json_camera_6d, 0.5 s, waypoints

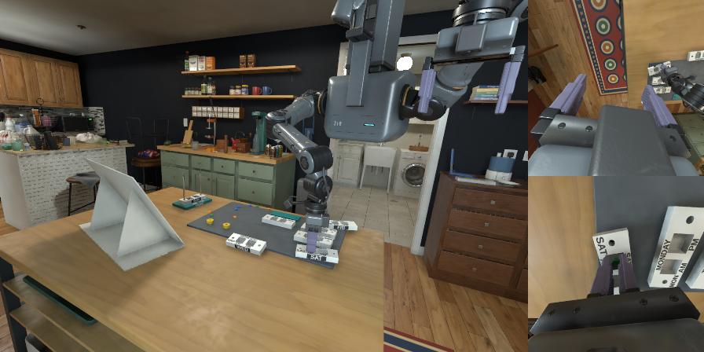R 153 228 778, -5 97 23, 22 -21 95, 14. L 337 -120 415, -5 97 23, -73 -19 66, 94. Base. Camera 432, 5 -97 -23
{"right": {"position": [0.153, 0.228, 0.778], "rotation": [-0.974, -0.098, 0.203, 0.219, -0.215, 0.952], "gripper": 0.014}, "left": {"position": [0.337, -0.120, 0.415], "rotation": [-0.685, 0.135, -0.716, -0.727, -0.189, 0.660], "gripper": 0.094}, "base": [0.000, 0.000, 0.000]}

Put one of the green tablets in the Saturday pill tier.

{"right": {"position": [0.153, 0.228, 0.778], "rotation": [-0.975, -0.097, 0.202, 0.218, -0.214, 0.952], "gripper": 0.064}, "left": {"position": [0.337, -0.120, 0.415], "rotation": [-0.685, 0.135, -0.716, -0.727, -0.189, 0.660], "gripper": 0.094}, "base": [0.000, 0.000, 0.000]}
